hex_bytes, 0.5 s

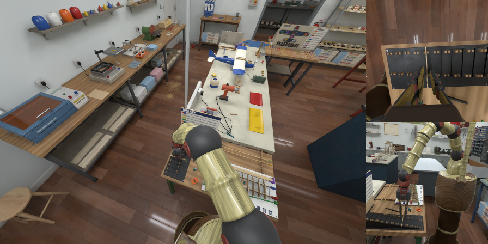R -30 952 413, 0 100 0, 34 0 94, 17. Base. Camera 1039, 0 78 62, 100 0 0

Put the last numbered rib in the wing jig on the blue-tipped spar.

7F57EF862800800800DF0800800800
